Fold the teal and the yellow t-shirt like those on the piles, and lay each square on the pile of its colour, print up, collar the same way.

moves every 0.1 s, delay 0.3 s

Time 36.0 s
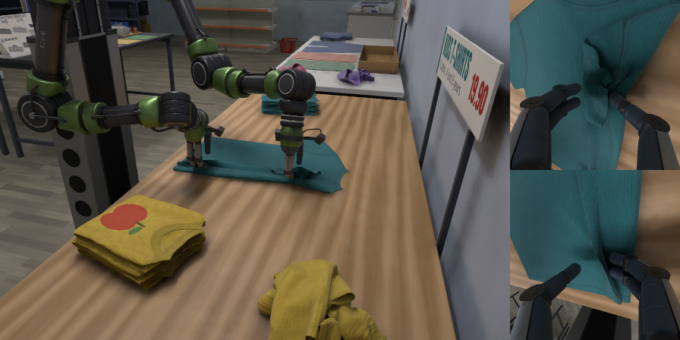C526 R462615504509594533474534410041t500471645i512529647m488528647e367573481 L528615488510593536475537411040t500529645i512472646m488472646e466563545

R490499512 L503496516
R491499511 L503496514
R492499509 L502497511
hold
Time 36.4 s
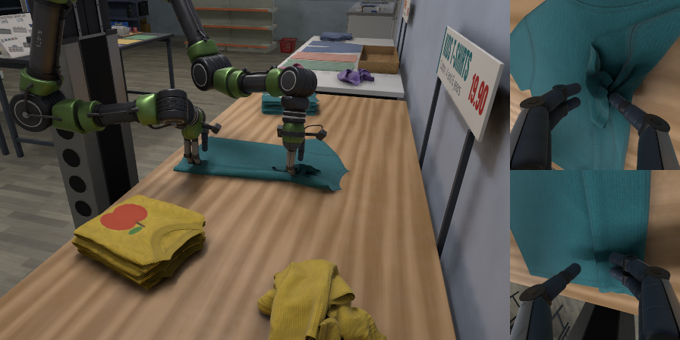C526 R460615508509594533474534410041t500471645i512529647m488528647e364571479 L529614493510593536475537411040t500529645i512472646m488472646e466564548

hold
L500499502
hold
hold
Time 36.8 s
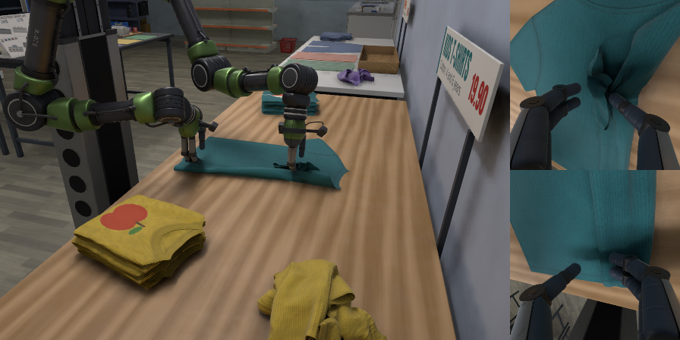C526 R458615510509594533474534410041t500471645i512529647m488528647e362570477 L530614496510593536475537411040t500529645i512472646m488472646e466565550

hold
hold
hold
R500499502
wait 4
L498500498
